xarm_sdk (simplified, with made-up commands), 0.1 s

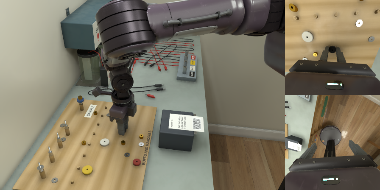R 300 -68 323, 0 0 -100, 0 -100 0, 110. L 273 488 21, 0 0 -100, 81 -58 0, 25. Base. Camera -377 631 635, 78 -25 -58, -30 -95 1
right.set_servo_cartesian([299.5, -67.5, 322.7, 179.9, 0.1, 0.0])
right.set_gripper_position(850)
left.set_servo_cartesian([273.0, 488.2, 20.9, 180.0, 0.0, 54.4])
left.set_gripper_position(196)
base.move(0.0, 0.0, 0.0)

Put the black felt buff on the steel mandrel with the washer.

right.set_servo_cartesian([299.7, -67.5, 322.7, 179.9, 0.0, 0.0])
left.set_servo_cartesian([273.1, 488.1, 19.9, 179.9, 0.1, 54.4])
left.set_gripper_position(3)
base.move(0.1, 0.0, 0.0)
